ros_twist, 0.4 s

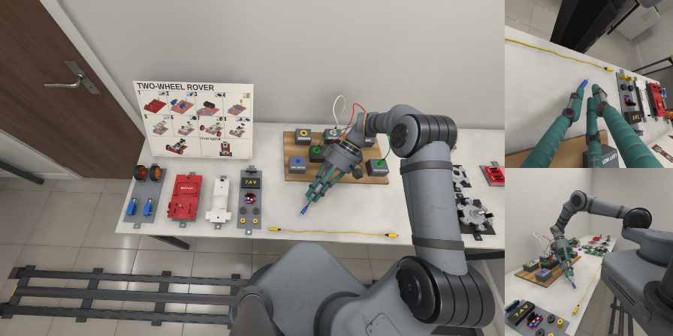R 311 258 58, -76 -9 -64, -64 -8 77, 21. Base. Camera -17 215 780, 31 34 -89, 74 -68 0

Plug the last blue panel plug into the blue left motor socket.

twist: {linear: {x: -0.040, y: -0.020, z: -0.076}, angular: {x: 0.00, y: 0.01, z: 0.00}}
gripper: {position: 0.021}
cmd_vel: {linear: {x: 0.000, y: 0.000}, angular: {z: 0.000}}
